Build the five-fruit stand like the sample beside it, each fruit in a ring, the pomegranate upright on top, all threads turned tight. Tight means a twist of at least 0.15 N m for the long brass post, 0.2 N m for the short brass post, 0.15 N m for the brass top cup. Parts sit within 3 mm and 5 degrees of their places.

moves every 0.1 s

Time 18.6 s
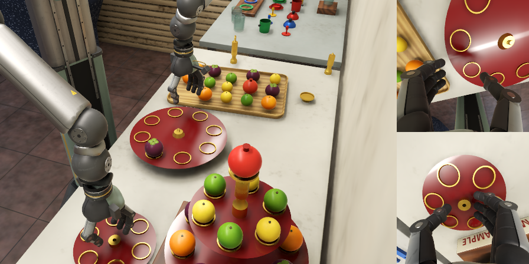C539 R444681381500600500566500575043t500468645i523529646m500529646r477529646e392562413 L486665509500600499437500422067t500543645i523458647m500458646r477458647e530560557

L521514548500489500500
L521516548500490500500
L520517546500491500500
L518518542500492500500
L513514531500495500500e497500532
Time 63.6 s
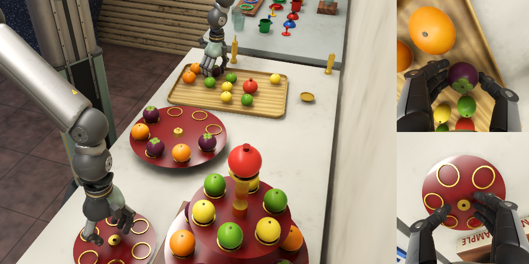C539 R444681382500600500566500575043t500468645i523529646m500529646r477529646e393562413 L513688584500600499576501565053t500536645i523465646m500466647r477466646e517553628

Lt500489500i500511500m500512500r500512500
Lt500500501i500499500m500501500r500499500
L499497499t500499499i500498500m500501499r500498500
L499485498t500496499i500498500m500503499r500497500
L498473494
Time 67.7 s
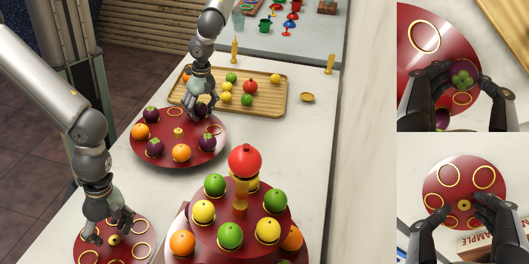C539 R444681381500600500566500575043t500468645i523529646m500529646r477529646e392562413 L498677499500600499590500544044t500531645i523471647m500470647r477474646e528567556

Lt500501500i500498500m500499500r500498500
Lt500501500m500499500r500498500
Lt500505500i500495500m500495500r500494500
Lt500509500i500492500m500492500r500489500
Lt500509500i500491500m500491500r500488500
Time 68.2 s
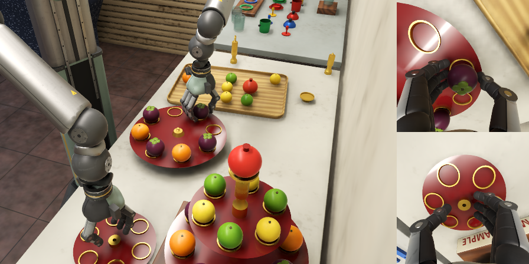C539 R444681381500600500566500575043t500468645i523529646m500529646r477529646e392562413 L498677499500600499590500544055t500537645i523465647m500464647r477467647e528567556

Lm500494500
hold
hold
hold
hold
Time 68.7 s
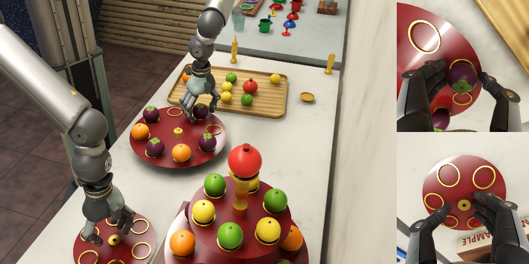C539 R444681381500600500566500575043t500468645i523529646m500529646r477529646e392562413 L498677499500600499590500544064t500541645i523460647m500460647r477460646e528567556

L499485501
L499472501
L500469501501500500500
L499476502t500502500i500498500m500499500r500498500
L498490501
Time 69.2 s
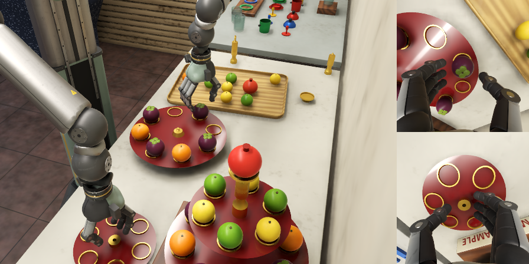C539 R444681381500600500566500575043t500468645i523529646m500529646r477529646e392562413 L497665499500600500590500544065t500542645i523460647m500459647r477459646e530562557

L497502501
L498505501
L499501501500501499500e499498495
hold
L499499501500500500500
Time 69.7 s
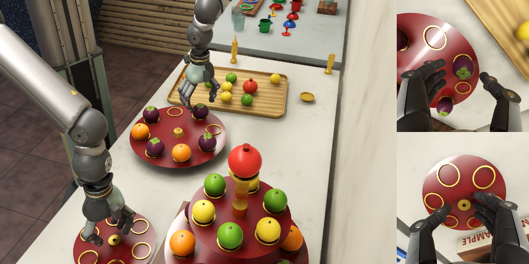C539 R444681381500600500566500575043t500468645i523529646m500529646r477529646e392562413 L497667499501600500590499543066t500543645i523459646m500459647r477459646e530562556

L499502501
L501511500
L502520499
L501521499
L500516500499500501500
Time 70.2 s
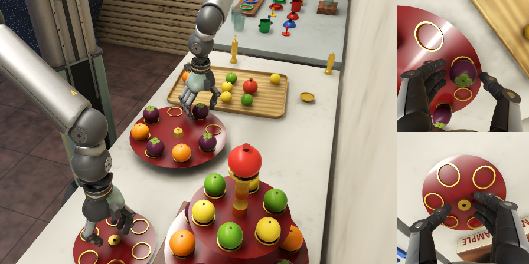C539 R444681381500600500566500575043t500468645i523529646m500529646r477529646e392562413 L497675498500600500590500544066t500543645i523459646m500459647r477459646e528566555

L499509501
hold
hold
Lt500498500i500502500m500502500r500502500
Lt500495500i500505500m500505500r500505500
Lt500491500i500509500m500509500r500509500
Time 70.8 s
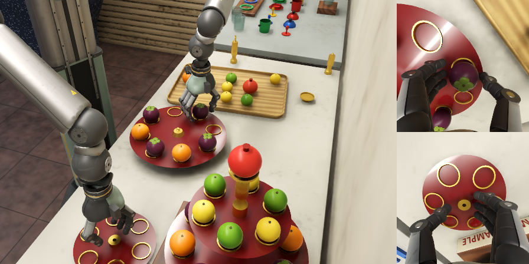C539 R444681381500600500566500575043t500468645i523529646m500529646r477529646e392562413 L497676499499600500590501544064t500542645i523460647m500460647r477460646e528567555

L500499501t500489500i500511500m500511500r500511500
Lt500488500i500512500m500512500r500512500
Lt500488500i500512500m500508500r500512500
Lt500498499i500499500m500502499r500499500
Lt500496499i500497500m500505498r500497500
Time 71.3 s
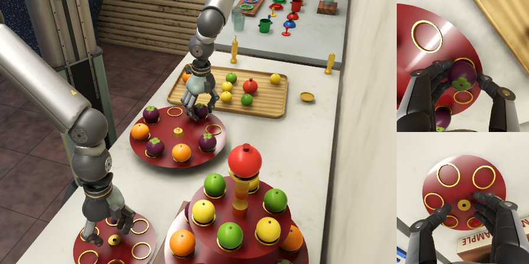C539 R444681381500600500566500575043t500468645i523529646m500529646r477529646e392562413 L497676499499600500590501544049t500533646i523472647m500466648r477473647e528567555

Lt500495498i500497499m500507498r500496500
L499497501t500493498i500502499m500509498r500502499
L499494501
L500493501
L500494501m500510499
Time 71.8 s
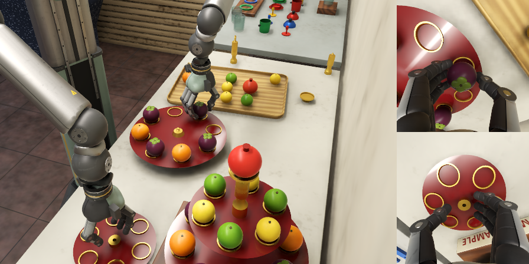C539 R444681381500600500566500575043t500468645i523529646m500529646r477529646e392562413 L497675499499600500590501544048t500532645i523472646m500466647r477473646e528566556

Lt500494499
hold
hold
L499499504
L499500506
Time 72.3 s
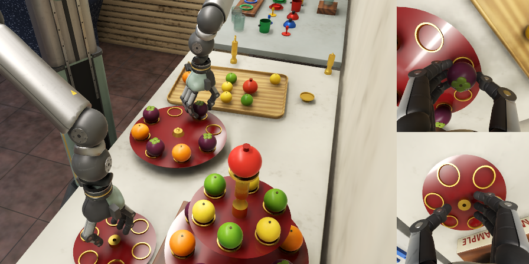C539 R444681381500600500566500575043t500468645i523529646m500529646r477529646e392562413 L497674499499600500590501544048t500532645i523472646m500466647r477473646e529566556

L500501505
L500501503
L499501501
L499502500
L499502500
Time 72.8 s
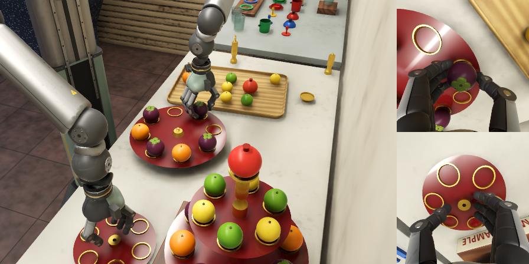C539 R444681381500600500566500575043t500468645i523529646m500529646r477529646e392562413 L498675500499600500590501544048t500532645i523472646m500466647r477473646e529566557

L499502501t500495499m500507498
Lt500498500m500503500
Lt500501500i500499500m500499500
L500499501r500499500
Lt500501500i500498500m500499500r500498500
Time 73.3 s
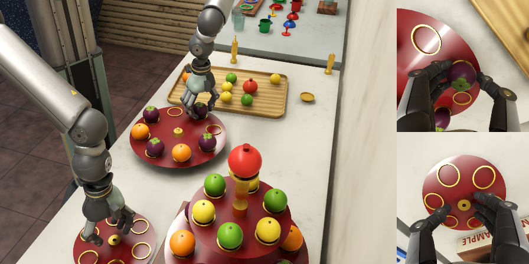C539 R444681381500600500566500575043t500468645i523529646m500529646r477529646e392562413 L497676500499600500590501544051t500533645i523471646m500465648r477473646e528567557

Lt500501500i500498500
Lt500503500i500496500m500497500r500496500
Lt500508499i500492500m500494499r500491500
Lt500510500i500491501m500492499r500489501
Lt500506500i500492501m500496499
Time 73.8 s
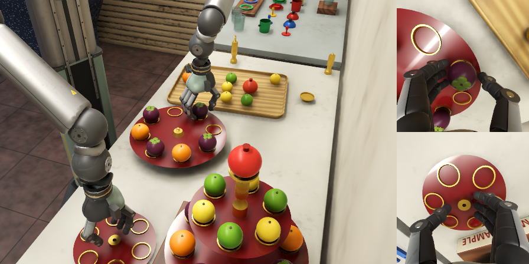C539 R444681381500600500566500575043t500468645i523529646m500529646r477529646e392562413 L497676500499600500590501544065t500540645i523463647m500458647r477463646e528567557

Lm500500499
Li500498500m500502500
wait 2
L499485503
L498472506500499499500
L497470516500494499500e507483512
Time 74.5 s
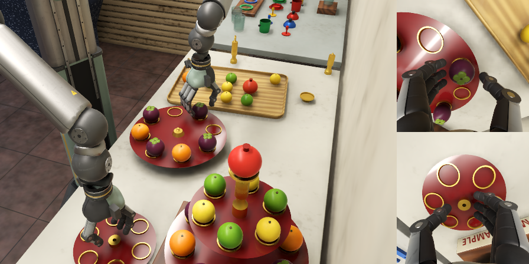C539 R444681381500600500566500575043t500468645i523529646m500529646r477529646e392562413 L497670501500600500590500544065t500542645i523460647m500460647r477460647e530564558

L495475528500488500500t500502500i500498500m500499500r500498500e508486522
L493483536500485500500m500498500e506493528
L493492539500483500500r500498500e504498531
L493497539500482500500
L493501537500482501500
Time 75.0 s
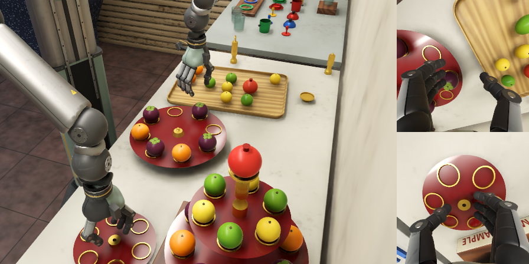C539 R444681381500600500566500575043t500468645i523529646m500529646r477529646e392562413 L494662517500600499576500565067t500543645i523459647m500458647r477459647e533560574

L493503534501482501500
L494504533501482500500
L494505533500482500500
L494505532500483500500
L493506532500483500500
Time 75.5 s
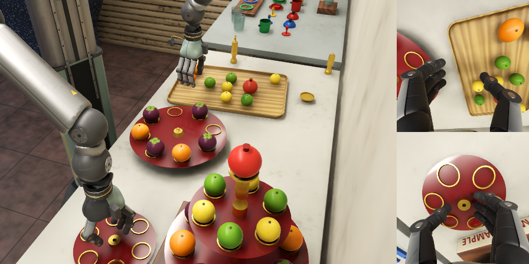C539 R444681381500600500566500575043t500468645i523529646m500529646r477529646e392562413 L491665537500600500547500588068t500543645i523459647m500458647r477459647e531562591

L493507532500482500500
L494509532500482500500
L494510534500482500500
L493511535500482500500
L493512536500482500500
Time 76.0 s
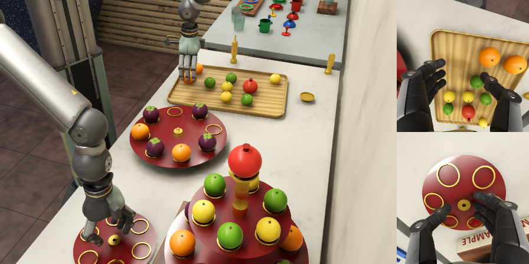C539 R444681382500600500566500575043t500468645i523529646m500529646r477529646e393562413 L488670555500600500514500599068t500543645i523459647m500458647r477458647e526562609

L492515538500484500500
L493516535499487500500
L495512525499492500500
L497508515500497500500
L499504507
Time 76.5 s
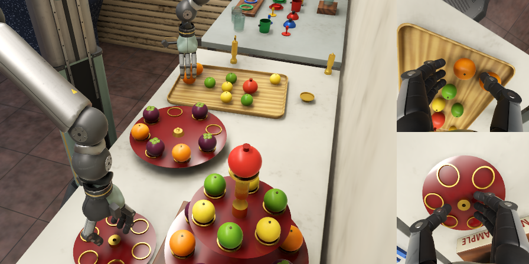C539 R444681382500600500566500575043t500468645i523529646m500529646r477529646e393562413 L485677571500600500494500600068t500543645i523459647m500458647r477458647e519559623

hold
hold
hold
hold
hold
L502508501
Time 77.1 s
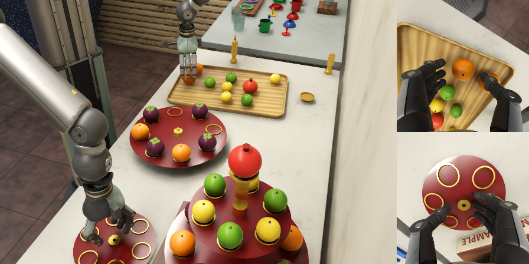C539 R444681382500600500566500575043t500468645i523529646m500529646r477529646e393562413 L485677571500600500494500600068t500543645i523459647m500458647r477458647e519559624

L504516502e504504494
L503519502e504507491
L502518500t500498500i500502500m500502500r500502500e504508492
L500516501t500495500i500505500m500505500r500505500e503508493
L499511501t500491500i500509500m500509500r500509500
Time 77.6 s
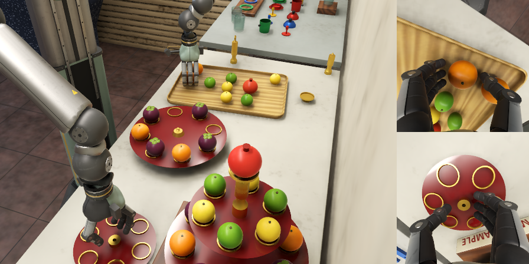C539 R444681382500600500566500575043t500468645i523529646m500529646r477529646e393562413 L487686572500600500494500600067t500543645i523459647m500459647r477459647e520563620

L499505500t500489500i500511500m500511500r500511500
Lt500488500i500512500m500512500r500512500
Lt500488500i500512500m500512500r500512500
Lt500499500i500501500m500501500r500501500
Lt500498499i500499499m500502499r500499499
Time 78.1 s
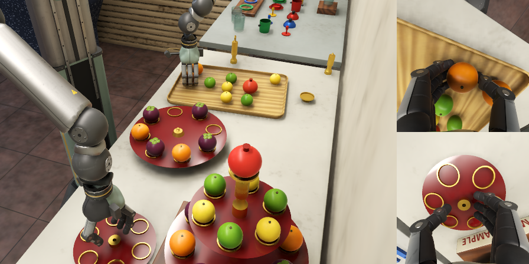C539 R444681382500600500566500575043t500468645i523529646m500529646r477529646e393562413 L486688572500600500494500600044t500531645i523475647m500470648r477475647e520564619

Lt500496498i500498499m500503498r500498499
hold
Lt500494499i500503500m500506499r500503500
L499499500m500507499
hold
Li500502500
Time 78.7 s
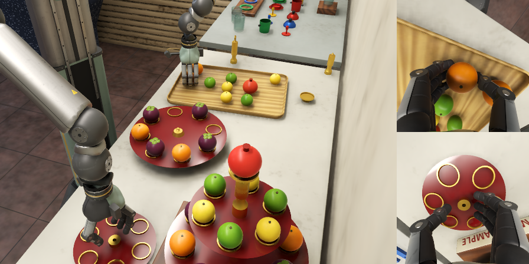C539 R444681382500600500566500575043t500468645i523529646m500529646r477529646e393562413 L487688572500600500494500600042t500529644i523474646m500469647r477475646e520564619

Lm500508499r500501500
L499491499t500495500r500501500
L500476498t500495499
L502466489500504500500
L504462475500509500500
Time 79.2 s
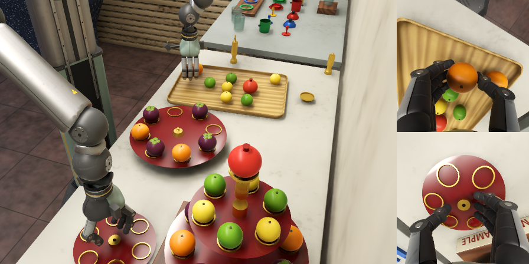C539 R444681382500600500566500575043t500468645i523529646m500529646r477529646e393562413 L487679569500600500496500600042t500529645i523475646m500470647r477476646e520560621

L507465463500514500500
L509471456501517499500e521502458
L511477453501519499500e521502450
L510481454501519500500t500494499i500502500r500501500e517500451
L509484454500519500500e514498453
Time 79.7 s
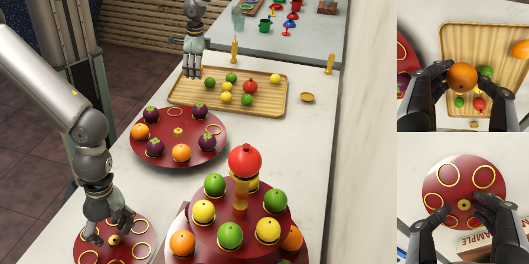C539 R444681381500600500566500575043t500468645i523529646m500529646r477529646e393562413 L493665546500600500528500596042t500529645i523475646m500470647r477476646e529560602

L508488456500519500500
L508490456500519499500
L509492456500519499500
L509494456500519500500
L510495455500519500500
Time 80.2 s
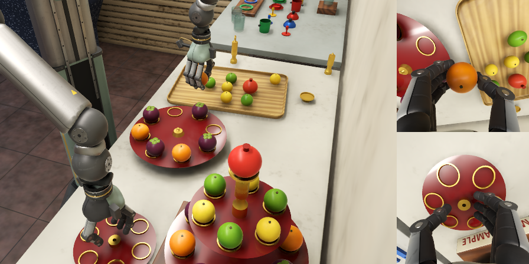C539 R444681381500600500566500575043t500468645i523529646m500529646r477529646e392562413 L499660519500600500563500578042t500529645i523475647m500470647r477477646e533559578

L510498455500519500500e499496458
L510500453499519500500
L510503451499518499500
L510508450500517499500
L510513452500515500500
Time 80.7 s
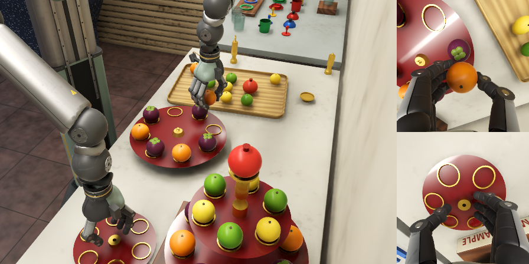C539 R444681381500600500566500575043t500468645i523529646m500529646r477529646e392562413 L505663491500600500586500552042t500529645i523475647m500470647r477477646e530559555

L508516460499512500500
L506515473499507500500
L503510486
L501505495
hold
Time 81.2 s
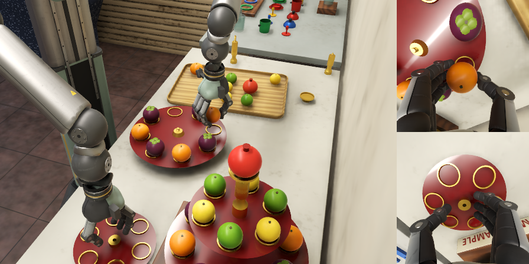C539 R444681381500600500566500575043t500468645i523529646m500529646r477529646e392562413 L507669480500600500590500544042t500529645i523475647m500470647r477477646e525562543

hold
hold
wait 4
L500499502
hold
hold
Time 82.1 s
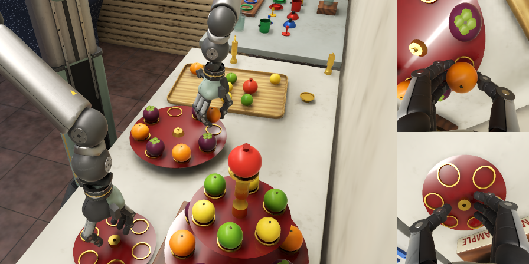C539 R444681381500600500566500575043t500468645i523529646m500529646r477529646e392562413 L508669481500600500590500544042t500529645i523475647m500470647r477477646e525563544

hold
L502508502
L503518502
L502519502e495508494
L501514501t500496499i500502499m500506499
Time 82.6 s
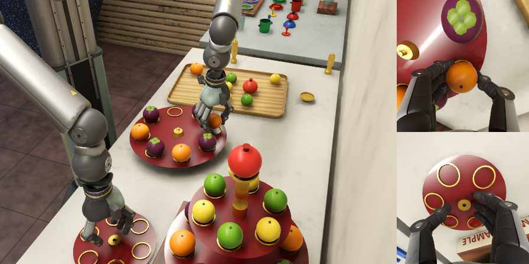C539 R444681381500600500566500575043t500468645i523529646m500529646r477529646e392562413 L509676481500600500590500544042t500529645i523475647m500470647r477477646e524565543

L500507500t500499500i500501500m500502500
Lt500501500i500499500m500499500
Lr500499500
Lt500501500i500499500m500499500r500498500
Lt500501500i500498500m500499500
Lt500503500i500496500m500497500r500496500
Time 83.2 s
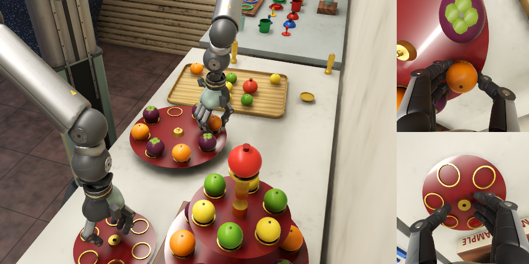C539 R444681381500600500566500575043t500468645i523529646m500529646r477529646e392562413 L509678481500600500590500544046t500531645i523474647m500468647r477475646e524566543

Lt500508500i500491500m500493499r500491500
Lt500512500i500489500m500489499r500487501
Lt500512500i500489500r500487500
Lt500507500m500496500r500491500
Lt500502500m500501500
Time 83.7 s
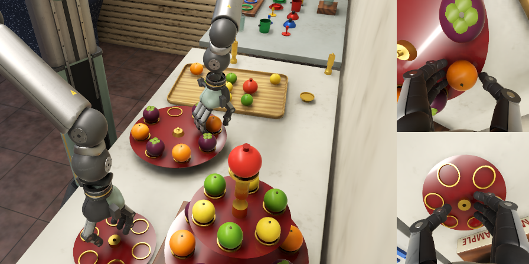C539 R444681381500600500566500575043t500468645i523529646m500529646r477529646e392562413 L509677481500600500590500544066t500541645i523462647m500458646r477463647e524566543

hold
hold
L500485501500501500500
L499472502500503500500
L499469502500506500500
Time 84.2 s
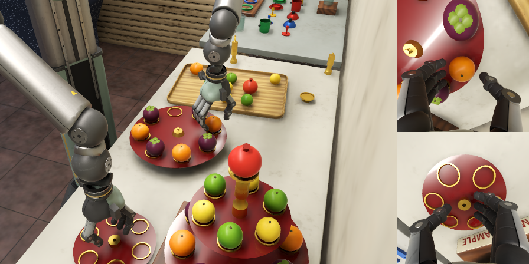C539 R444681381500600500566500575043t500468645i523529646m500529646r477529646e392562413 L509670481500600500591500541066t500542645i523460647m500459647r477460646e525563544

L499476501500509500500t500502500i500498500m500499500r500498500
L499489499500508500500
L498500498501506500500
Lt500501500m500499500
L499501500500501500500
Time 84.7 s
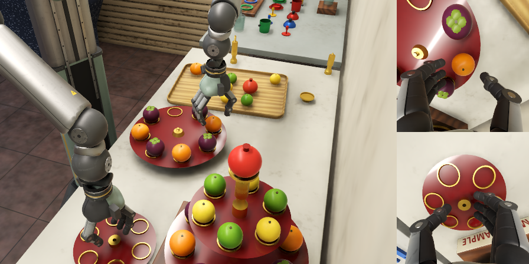C539 R444681381500600500566500575043t500468645i523529646m500529646r477529646e392562413 L508666480500600500595500531068t500544645i523458647m500459646r477458646e526559543

hold
hold
L499511505
L499523507499499500500
L499524505
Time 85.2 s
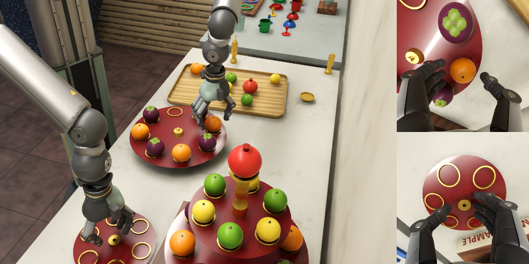C539 R444681381500600500566500575043t500468645i523529646m500529646r477529646e392562413 L508673482500600500595500532068t500544645i523458647m500458646r477458646e525563544

L499518503
L499509501
hold
hold
Lt500498500i500502500m500502500r500502500
L500499501t500495500i500505500m500505500r500505500
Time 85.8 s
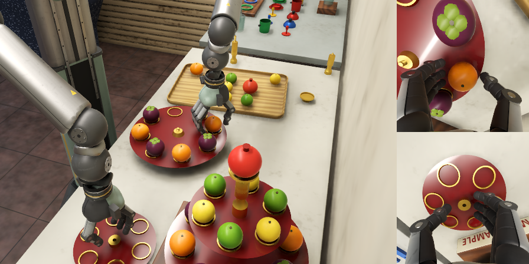C539 R444681381500600500566500575043t500468645i523529646m500529646r477529646e392562413 L508677482500600499595500532067t500543645i523459647m500459646r477459646e524566543

Lt500491500i500509500m500509500r500509500
Lt500489500i500511500m500511500r500511500
Lt500488500i500512500m500512500r500512500
Lt500488500i500512500m500512500r500512500
Lt500499500i500500499m500501500r500499500
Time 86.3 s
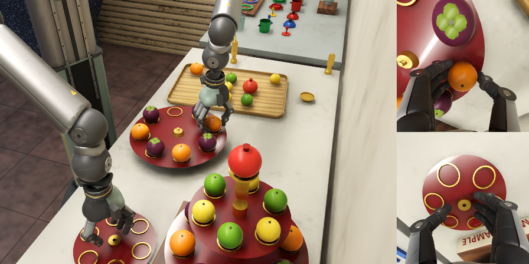C539 R444681381500600500566500575043t500468645i523529646m500529646r477529646e392562413 L508677482500600499595500532047t500533646i523474647m500468647r477474646e524566544

Lt500497499i500498500m500503499r500497500
Lt500495498i500497499m500504498r500497499
L499497501
L499495501t500493499i500503500m500507499r500503500
L500494501m500508499
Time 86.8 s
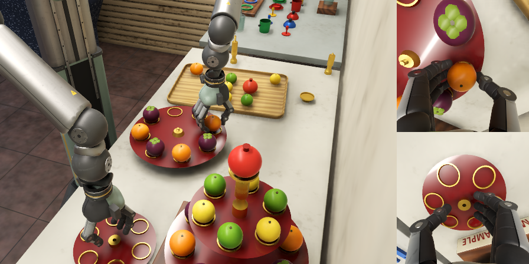C539 R444681381500600500566500575043t500468645i523529646m500529646r477529646e392562413 L508676482500600499595500532047t500531645i523472646m500467647r477471646e525565544

L500494501t500495499
Lt500495499m500509499r500502500
Li500501500
L499499502
hold
